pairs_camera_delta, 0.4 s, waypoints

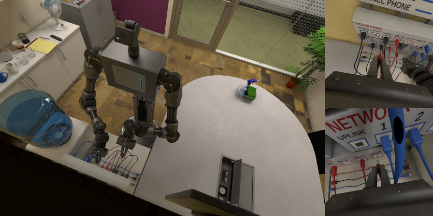R -478 392 1133, -29 89 35, -94 -34 9, 11. L -254 301 994, -30 90 33, -93 -35 11, 11. Base. Camera 2128, 11 -52 -85

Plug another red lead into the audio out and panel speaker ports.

R: position x=-2 y=+3 z=+4 rotation rx=+0.0 ry=+0.1 rz=-0.1 grip=-11 | L: position x=-1 y=+2 z=-2 rotation rx=-0.1 ry=-0.1 rz=+0.2 grip=-11 | base forward=+0 left=+0 turn_left=+0.0
